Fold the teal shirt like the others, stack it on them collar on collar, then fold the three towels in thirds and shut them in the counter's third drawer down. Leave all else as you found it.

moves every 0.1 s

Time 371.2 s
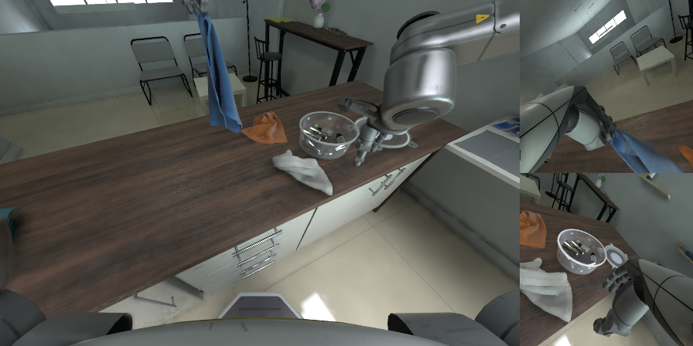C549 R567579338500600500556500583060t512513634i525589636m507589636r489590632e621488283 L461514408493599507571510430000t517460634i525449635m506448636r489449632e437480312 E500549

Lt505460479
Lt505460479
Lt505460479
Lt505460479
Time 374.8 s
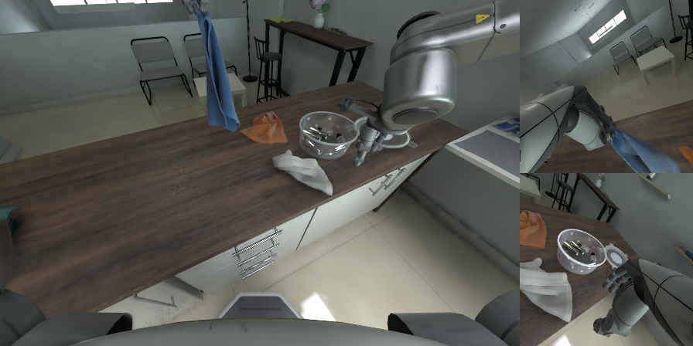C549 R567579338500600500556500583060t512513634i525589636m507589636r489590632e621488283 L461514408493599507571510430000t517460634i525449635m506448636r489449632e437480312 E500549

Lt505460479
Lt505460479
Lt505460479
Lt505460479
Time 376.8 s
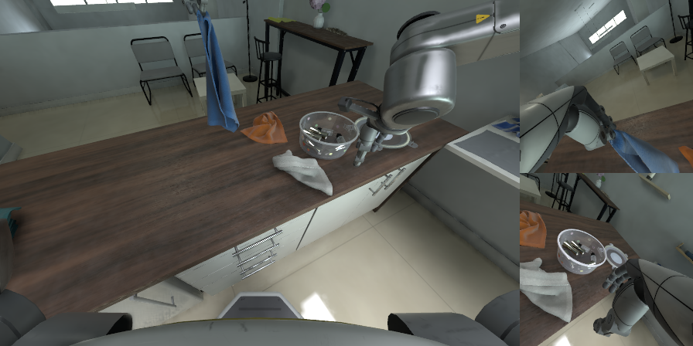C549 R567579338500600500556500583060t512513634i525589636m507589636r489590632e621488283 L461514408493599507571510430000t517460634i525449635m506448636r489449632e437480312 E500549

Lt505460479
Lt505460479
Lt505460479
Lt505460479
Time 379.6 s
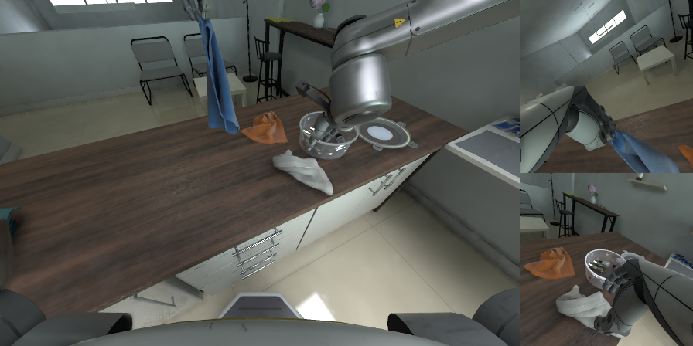C549 R537578352475594521562499579054t513516634i525586635m507586635r489587632e603485300 L461518408493599507571510430000t517460634i525449635m506448636r489449632e436480312 E500549

R466498512507502510500 L498503499t505460479
R466498512508502510500 L499503498t505460479
R467501513508503509500e473506521 L500503497t505460479
R469507514508503509500e472509522 L500503498t505460479
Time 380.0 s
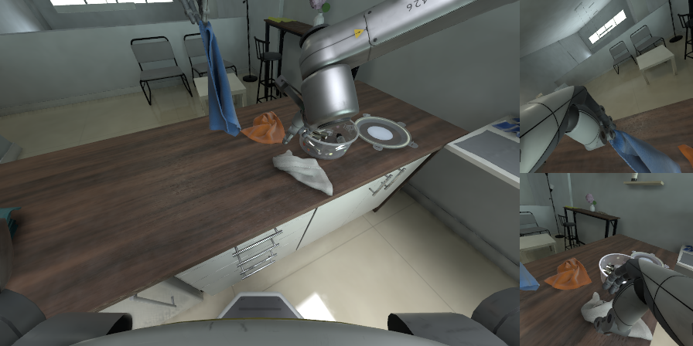C549 R524577357464588530564500577054t513516634i525586635m507586635r489587632e593487308 L461519408493599507571510430000t517460634i525449635m506448636r489449632e436481312 E500549

R470511514508502509500 L499503498t505460479
R472512514508502508500 L499504499t505460479
R472512514509502508500 L500504499t505460479
R471512514509502509500 L500504498t505460479
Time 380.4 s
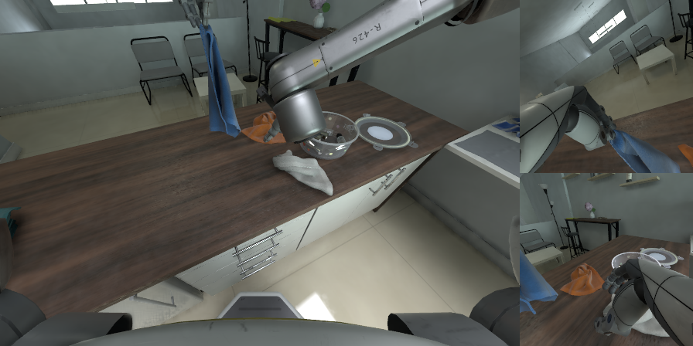C549 R509582365454578542567499574054t513516634i525586635m507586635r489587632e582493317 L461522408493599507571510430000t517460634i525449635m506448636r489449632e435481312 E500549

R472512514509502509500 L500503498t505460479
R472512514508502509500 L500503498t505460479
R472512514508503509500e472523518 L500503498t505460479
R472512514509503508500 L500504498t505460479
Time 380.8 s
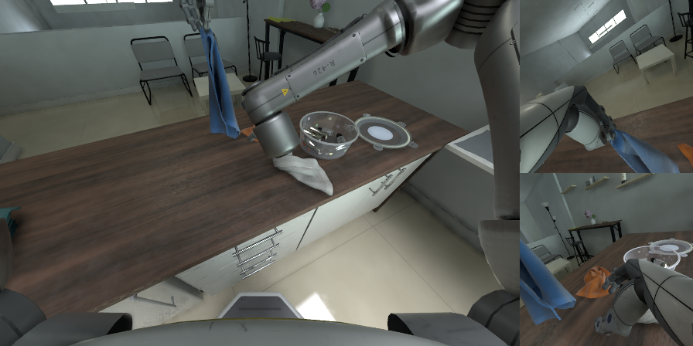C549 R497587372446566552570500572054t513516634i525586635m507586635r489587632e571502325 L461523408493599507571510430000t517460634i525449635m506448636r489449632e434481312 E500549

R471513514509502508500 L500504498t505460479
R471513514509502509500 L500504498t505460479
R472512515508503509500 L500503499t505460479
R472512515508503508500 L500503499t505460479
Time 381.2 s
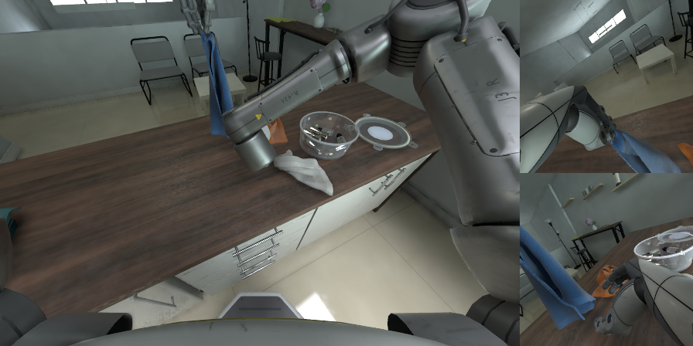C549 R484592379441552562572500569054t513516634i525586635m507586635r489587632e559514331 L461525408493599507571510430000t517460634i525449635m506448636r489449632e434481312 E500549

R479509510506502506500 L500502498t505460479
R491504504 Lt505460479
R500499500502500501500 Lt505460479
Lt505460479
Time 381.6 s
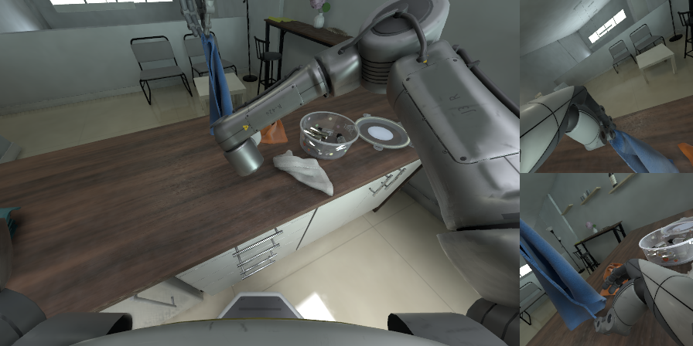C549 R479595382439546565573500568054t513516634i525586635m507586635r489587632e554519333 L461526407493600507571510430000t517460634i525449635m506448636r489449632e434481312 E500549

L502499498t505460479
Lt505460479
Lt505460479
Lt505460479
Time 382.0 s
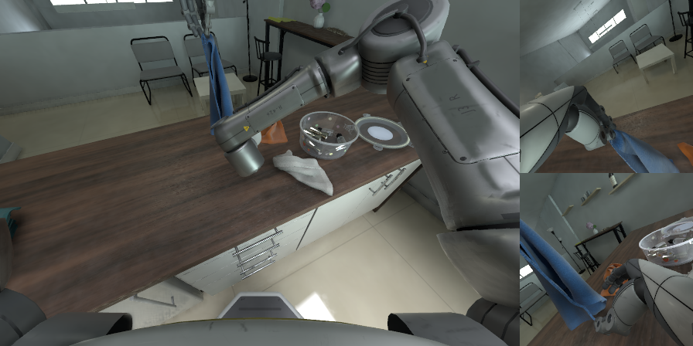C549 R479594382439545565573500568054t513516634i525586635m507586635r489587632e554520333 L461526407493600507571510430000t517460634i525449635m506448636r489449632e434482312 E500549

R502500500 L502499499t505460479
Lt505460479
Lt505460479
Lt505460479
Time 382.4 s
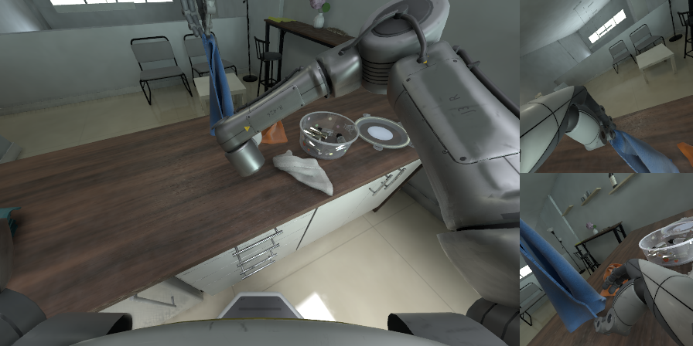C549 R479595383439545565573500568054t513516634i525586635m507586635r489587632e554520333 L462526408493600507571510430000t517460634i525449635m506448636r489449632e434482313 E500549

L500499498t505460479
Lt505460479
Lt505460479
Lt505460479
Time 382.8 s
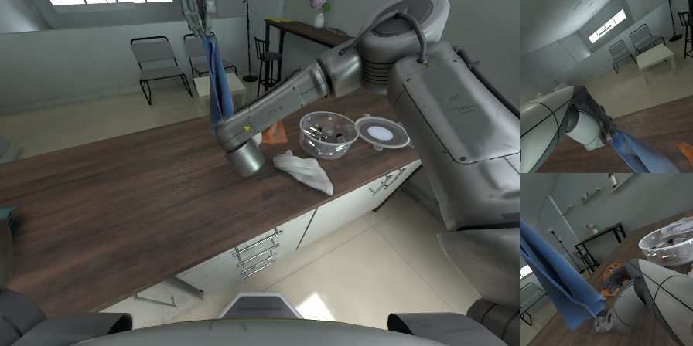C549 R479595383439545565573500568054t513516634i525586635m507586635r489587632e554520333 L462527408493600507571510430000t517460634i525449635m506448636r489449632e434482313 E500549

Lt505460479
Lt505460479
Lt505460479
Lt505460479
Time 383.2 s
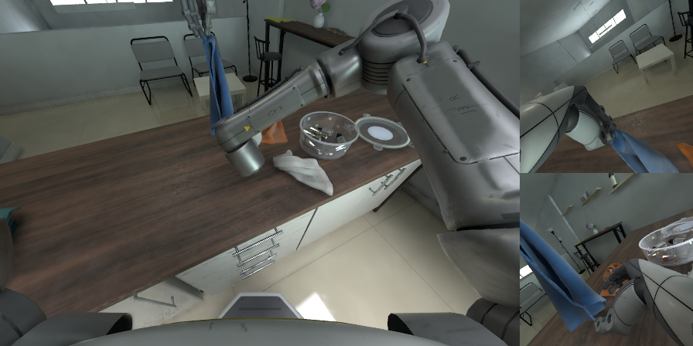C549 R479595383439545565573500568054t513516634i525586635m507586635r489587632e554520333 L462526408493600507571510430000t517460634i525449635m506448636r489449632e434482313 E500549

Lt505460479
Lt505460479
Lt505460479
Lt505460479
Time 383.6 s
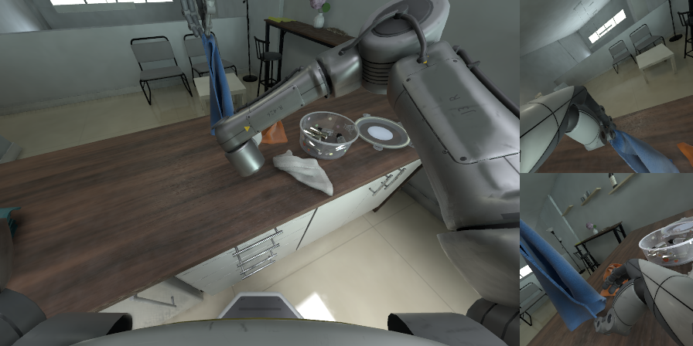C549 R479595383439545565573500568054t513516634i525586635m507586635r489587632e554520333 L462526408493600507571510430000t517460634i525449635m506448636r489449632e434482313 E500549

Lt505460479
Lt505460479
Lt505460479
R498501501501499501500t501504500i500496500m500496500r500496500 Lt505460479
R494506503502496503500t501505500i500495500m500495500r500495500 Lt505460479
R492509505503495504500i500495500m500495500r500494500 Lt505460479
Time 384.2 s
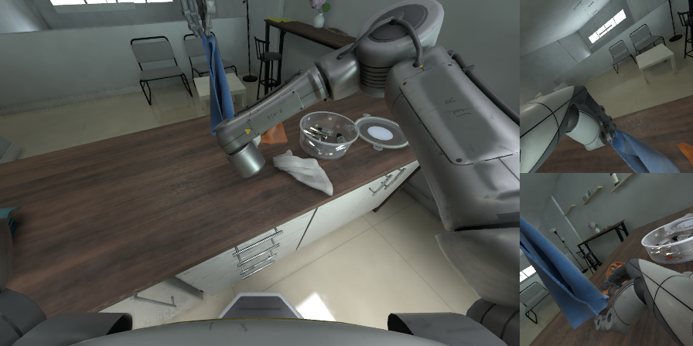C549 R477597384436542564571500571047t513519634i525582636m507582635r489583632e554521333 L462526408493600507571510430000t517460634i525449635m506448636r489449632e434482313 E500549

R492510506503495504500t501504500i500495500m500495500r500494500 Lt505460479
R492509506504495504500t501503500i500495500m500495500 Lt505460479
R491509505504494504500t500503500 Lt505460479
R491507505503495503500t500499500i500499500m500499500 Lt505460479
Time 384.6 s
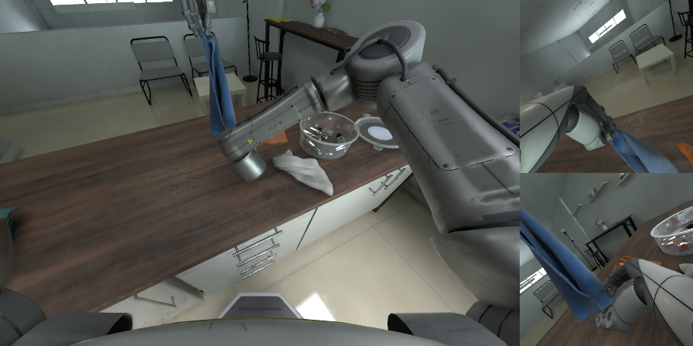C549 R473600387429535561565500576038t514523634i525577636m507577635r489578632e554527335 L462527408493600507571510430000t517460634i525449635m506448636r489449632e434482313 E500549

R491506507t500506499i500496499m500498499r500495500 Lt505460479
R490505508t500501500i500499500m500501500r500500499 Lt505460479
R489504508t500501500i500499500m500499500r500499500 Lt505460479
R489504508t500499501i500502501m500501501r500502500e487506500 Lt505460479
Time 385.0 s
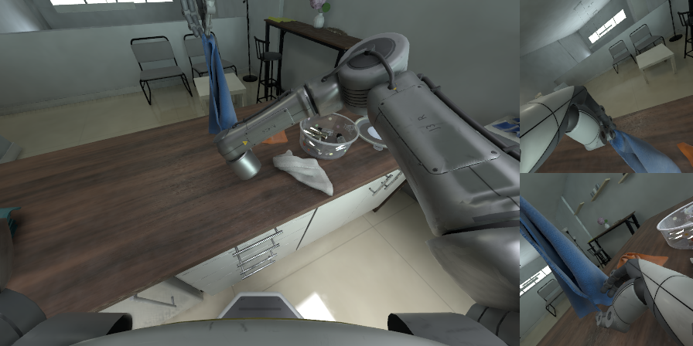C549 R468603391428535560564500577035t514524634i525575635m507576635r489576631e551531335 L462527408493600507571510430000t517460634i525449635m506448636r489449632e434482312 E500549

R490504508i500501500r500501500e488507500 Lt505460479
R492503505 Lt505460479
Lt505460479
Lt505460479
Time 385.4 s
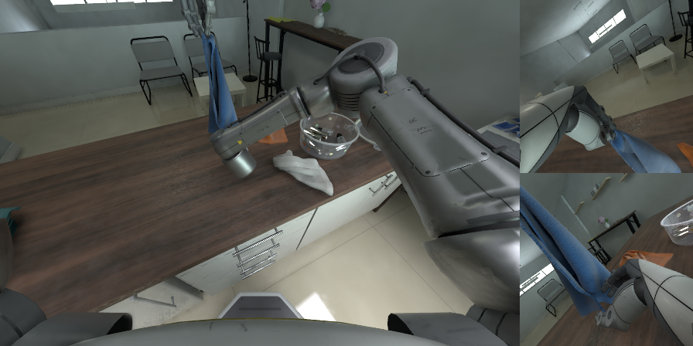C549 R466604393428535560564500577036t514524634i525576635m507577636r489577631e548533335 L462526408493600507571510430000t517460634i525449635m506448636r489449632e434482312 E500549

Lt505460479
R501499499 Lt505460479
Lt505460479
Lt505460479
Lt505460479
Lt505460479
Lt505460479
Lt505460479
Lt505460479
Lt505460479
Lt505460479
Rt500502500i500499500m500498500r500499500 Lt505460479
Rt501505500i500496500m500494500r500496500 Lt505460479
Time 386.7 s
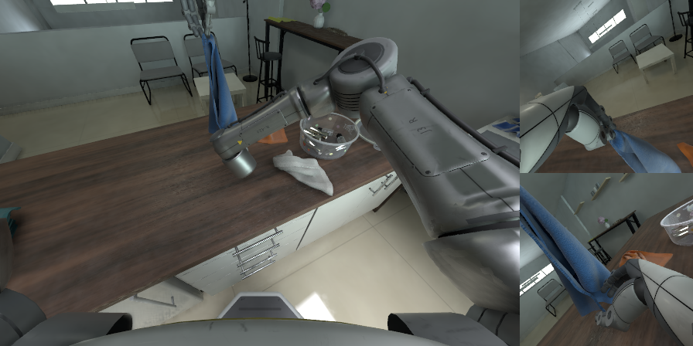C549 R466604393428535560564500577035t514525634i525576635m507577636r489577631e548533335 L462526408493600507571510430000t517460634i525449635m506448636r489449632e434482312 E500549

Rt501506500i500495500r500495500 Lt505460479
Rt501505500i500495500m500494499r500495500 Lt505460479
Rt501505500i500495500m500494499r500495500 Lt505460479
Rt501504500i500495500m500494500r500495500 Lt505460479
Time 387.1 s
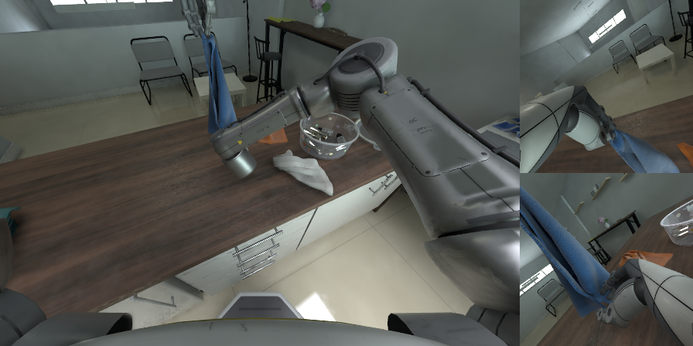C549 R466604393428535560564500577022t515531634i525570635m506569635r489571631e548533335 L462526408493600507571510430000t517460634i525449635m506448636r489449632e434482312 E500549

Rt501504500i500495500m500495500r500495500 Lt505460479
Rt501504500i500495500m500495500r500495500 Lt505460479
Rt501504500i500495500m500495500r500495500 Lt505460479
Rt501504500i500495500m500495500r500495500 Lt505460479
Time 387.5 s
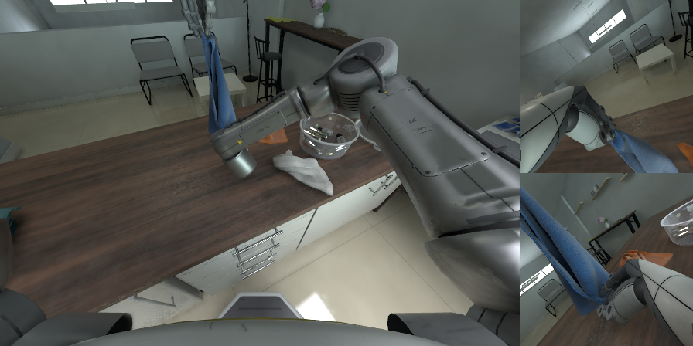C549 R466604393428535560564500577010t516536634i525564636m506562635r489564631e548533335 L462526408493600507571510430000t517460634i525449635m506448636r489449632e434482312 E500549

Rt501504500i500495500m500495500r500495500 Lt505460479
Rt501504500i500495500m500495500r500495500 Lt505460479
Rt501504500i500494500m500495500r500495500 Lt505460479
Rt501504500i500494500m500495500r500495500 Lt505460479
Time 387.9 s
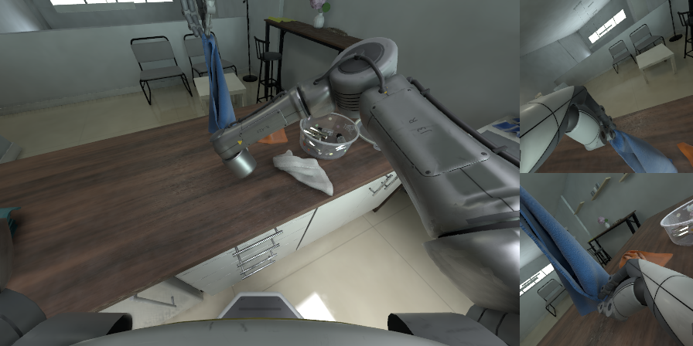C549 R466604393428535560564500577001t517540635i525558636m507556636r489558631e548533335 L462526408493600507571510430000t517460634i525449635m506448636r489449632e434482312 E500549

Rt501506500i499493499m500494500r500495500 Lt505460479
Rt501507499m500495499r500495500 Lt505460479
Rt501509497i498493498 Lt505460479
Rt503526490i496485494m499491495 Lt505460479
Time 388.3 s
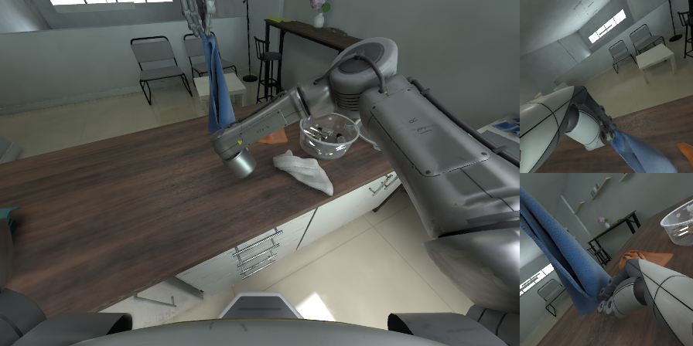C549 R466604393428535560564500577000t517539636i525555636m507554637r489552632e548533335 L462526408493600507571510430000t517460634i525449635m506448636r489449632e434482312 E500549

Rt505540480i494477489m498487492 Lt505460479
Rt507546475i493474486m498486491 Lt505460479
Rt506544476m498487493 Lt505460479
Rt506543476m497488493 Lt505460479
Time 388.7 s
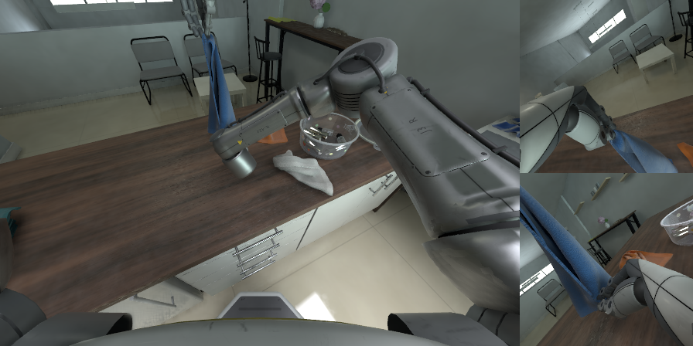C549 R466604393428535560564500577000t517544634i526555636m507552636r489551632e548533335 L462526408493600507571510430000t517460634i525449635m506448636r489449632e434482313 E500549

Rt506542477i492475487 Lt505460479
Rt506540477m500488493 Lt505460479
Rt506540477m501489493 Lt505460479
Rt505540477 Lt505460479
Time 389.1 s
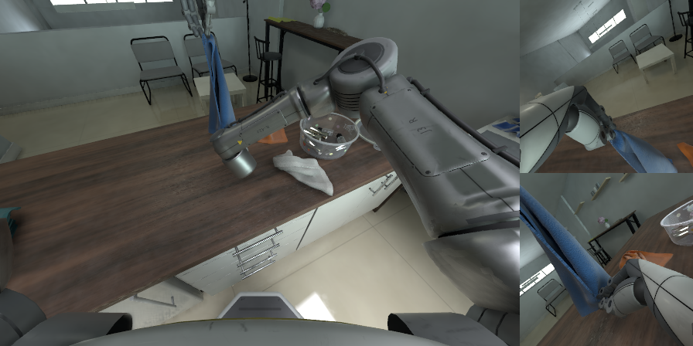C549 R466604393428535560564500577000t518546634i527554636m506550635r489551631e548533335 L462526408493600507571510430000t517460634i525449635m506448636r489449632e434482312 E500549

Rt505540477 Lt505460479
Rt505540477 Lt505460479
Rt505540477 Lt505460479
Rt505540477 Lt505460479
Rt505540477 Lt505460479
Rt505540477 Lt505460479
R505494493498502498500t505540477 L500500499t505460479
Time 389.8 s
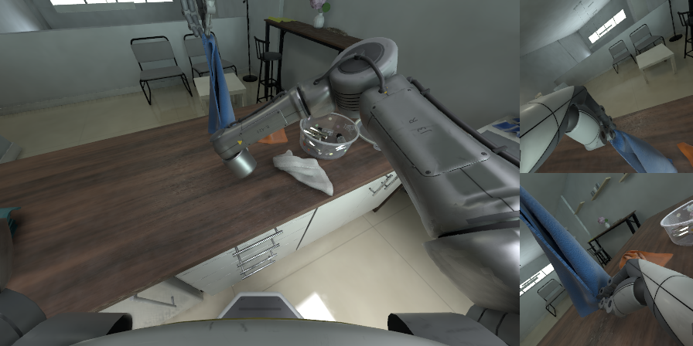C549 R466604393428535560564500577000t518546634i527554636m505550635r489551631e548533335 L462526408493600507571510430000t517460634i525449635m506448636r489449632e434482312 E500549

R510488485495504495500t505540477 L500502501t505460479
R513484480494504493500t505540477 L500502501500501500500t505460479
R514484480493504493500t505540477 L501502501t505460479
R513484480493505493500t505540477 L500502501t505460479
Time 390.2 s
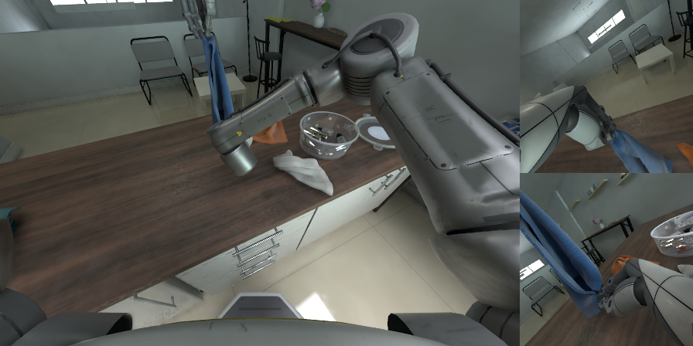C549 R471600386435545561569501573000t518546634i527554636m505550635r489551631e550524334 L461528409493600507571510430000t517460634i525449635m506448636r489449632e434482313 E500549

R513484481493505492500t505540477 L500503502500501500500t505460479
R512484480493505492500t505540477 L500503502t505460479
R511483480492505493500t505540477 L501504501501501500500t505460479
R510482480491505493500t505540477 L501505499t505460479
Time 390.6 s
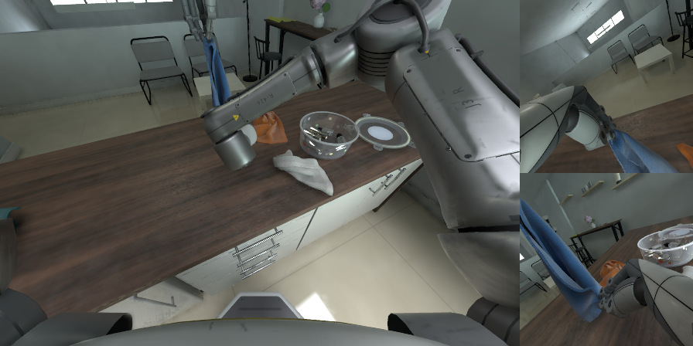C549 R476594378445558560574500567000t518546634i527554636m505550635r489551631e551515331 L461530410493600507570510429000t517460634i525449635m506448636r489449632e434484314 E500549

R510482480491505493500t505539477 L500505499500501500500t505460479
R510481479491505493500t505539477 L500505499t505460479
R510482480491505493500t505539477 L501506500500501500500t505460479
R510482481491506493500t505539477 L501506500t505460479
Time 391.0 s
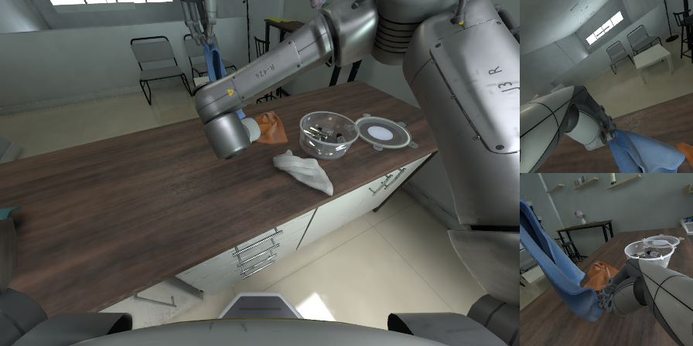C549 R481587370456570555579501562000t518546634i527555636m505550635r489551631e552506328 L461532410493600507569510428000t517460634i525449635m506448636r489449632e433484315 E500549

R510482481491506493500t505539477 L501506500500501500500t505460479
R510482480491505493500t505539477 L500505500500501500500t505460479
R510482480491505493500t505539477 L500505499t505460479
R509478483491505493500t505539477 L501506499500501500500t505460479
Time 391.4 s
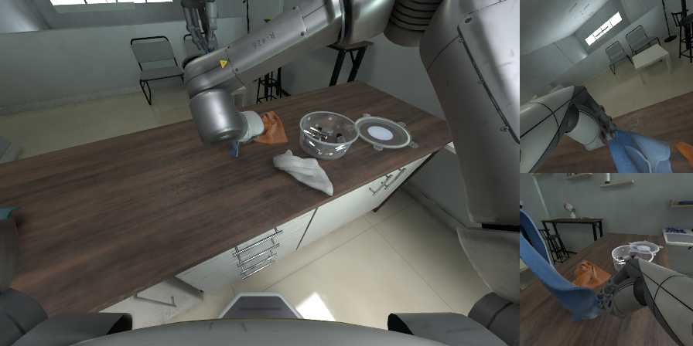C549 R485581363466580550583501556000t518546634i527555636m505550635r489551631e553500325 L461535411493600507568510428000t517460634i525449635m506448636r489449632e433485315 E500549

R507472485490504494500t505539478e505483491 L501508499500502500500t505460479
R506469487489503494500t505539478e506482490 L501509500t505460479
R506468488489503494500t505538478 L501509500501502500500t505460479
R506468487489503494500t505538478 L501510500t505460479
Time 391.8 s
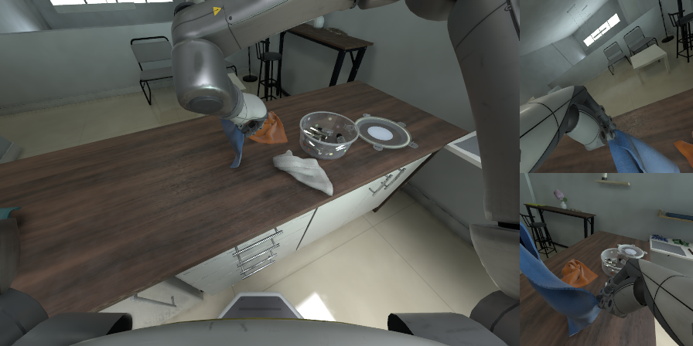C549 R488569356477590537586501551000t518547634i527555636m505550635r489551631e555492321 L461539412493600507567510426000t517460634i525449635m506448636r489449632e431486316 E500549

R506468487489504494500t505538478 L500510500500501500500t505460479
R506469487489504494500t505538478 L500509500500501500500t505460479
R506470488489503494500t505538478e497481486 L500509500500502500500t505460479
R506470488489503494500t505538478e493473479 L500509499t505460479
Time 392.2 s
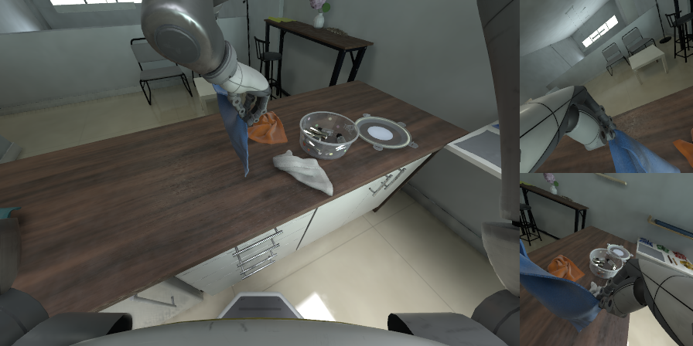C549 R491557350487596523589501546000t518547634i527555636m505550635r489551631e555486316 L461544412493600508565510425000t517460634i525449635m506448636r489449632e430488317 E500549

R505469487490503494500t505538478e491472476 L500509499500501500500t505460479
R504478490493502496500t505538478e493483484 L501505499500501500500t505460479
Rt505538478 L501502499t505460479
Rt505537478 Lt505460479
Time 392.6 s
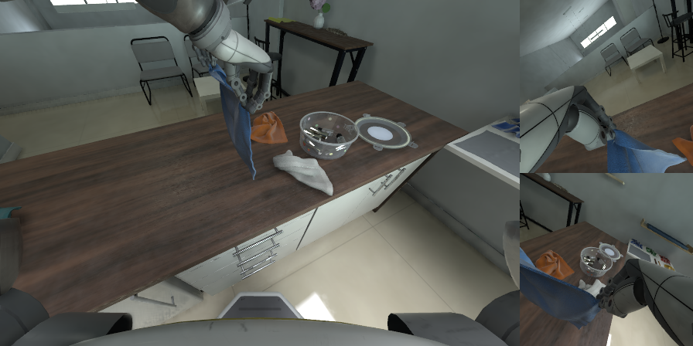C549 R493548346493599513590500543000t518548634i527555636m505550635r489551631e553477309 L461547413494600507564510424000t517460634i525449635m506448636r489449632e430489318 E500549

Rt505537478 Lt505460479
Rt505537478 Lt505460479
Rt505538478 Lt505460479
Rt505538478 L500497497t505460479
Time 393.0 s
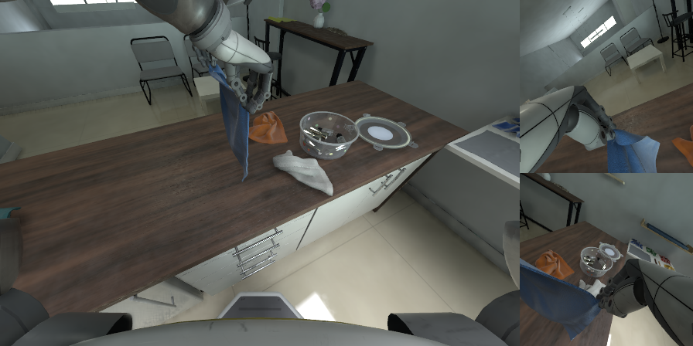C549 R493548346493599513590500543000t518548634i527555636m505550635r489551631e553477309 L461547412494600507564510424000t517460634i525449635m506448636r489449632e430489317 E500549

R501499497t505537478 L501497497t505460479
Rt505537478 L501498498t505460479
Rt505537478 Lt505460479
Rt505538478 Lt505460479
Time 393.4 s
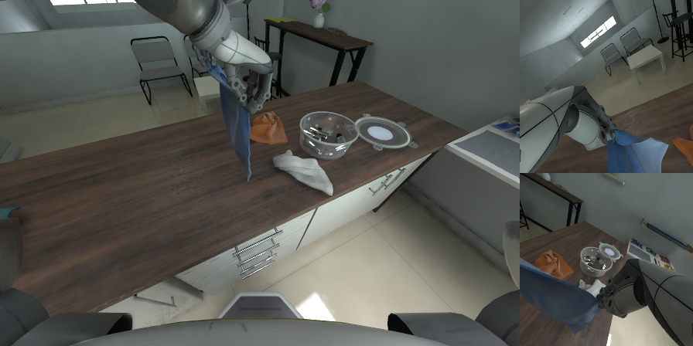C549 R493548346493599513590500543000t518548634i527555636m505550635r489551631e553477309 L461546412494600507564510424000t517460634i525449635m506448636r489449632e430488317 E500549

Rt505538478 Lt505460479
Rt505537478 Lt505460479
Rt505537478 Lt505460479
Rt505537478 Lt505460479
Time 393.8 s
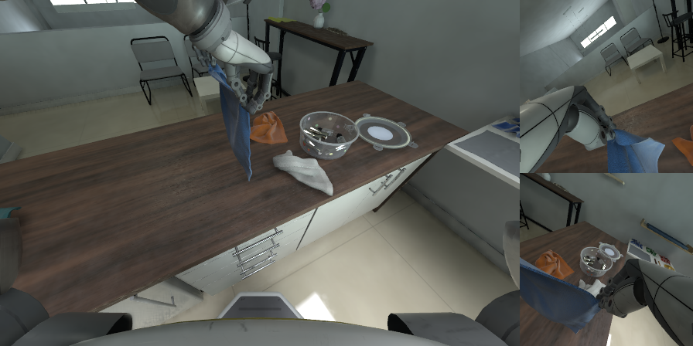C549 R493548346493599513590500543000t518548634i527555636m505550635r489551631e553477309 L461547412494600507564510424000t517460634i525449635m506448636r489449632e430488317 E500549

Rt505538478 Lt505460479
Rt505538478 Lt505460479
Rt505537478 Lt505460479
Rt505537478 Lt505460479
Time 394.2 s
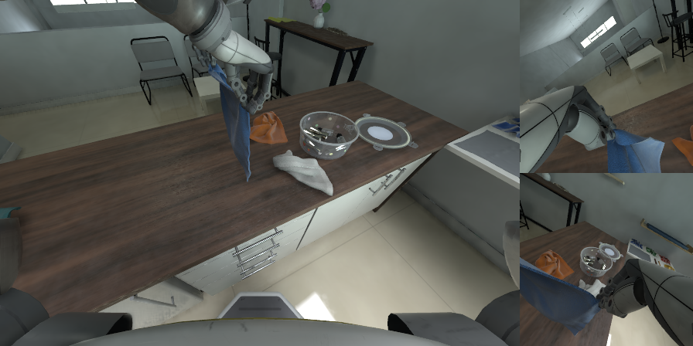C549 R493548346493599513590500543000t518548634i527555636m505550635r489551631e553477309 L461547412494600507564510424000t517460634i525449635m506448636r489449632e430488317 E500549

Rt505537478 Lt505460479
Rt505538478 Lt505460479
Rt505538478 Lt505460479
Rt505537478 Lt505460479
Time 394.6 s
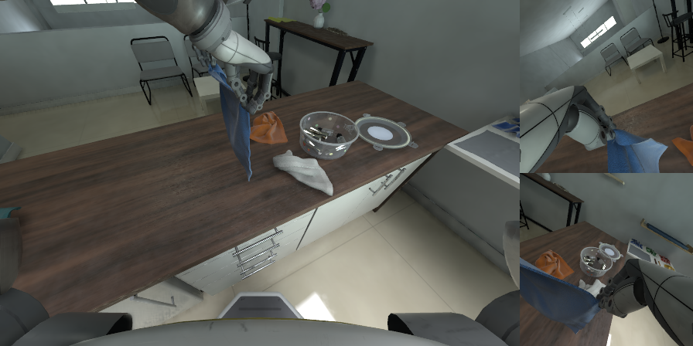C549 R493548346493599513590500543000t518548634i527555636m505550635r489551631e553477309 L461547412494600507564510424000t517460634i525449635m506448636r489449632e430488317 E500549

Rt505537478 Lt505460479
Rt505537478 Lt505460479
Rt505538478 Lt505460479
Rt505538478 Lt505460479
